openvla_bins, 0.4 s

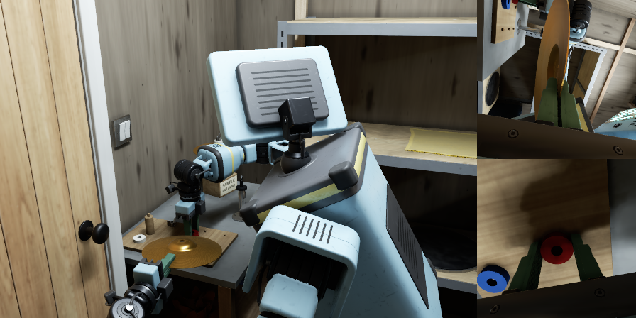R -149 236 1450, 1 94 35, 38 -33 86, 37. L -162 240 1065, 30 -39 87, -5 -92 -39, 1. Base. Camera 726, -2 -94 -33

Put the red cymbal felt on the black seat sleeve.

128 121 126 128 128 128 2 128 128 128 128 128 128 0 128 128 128
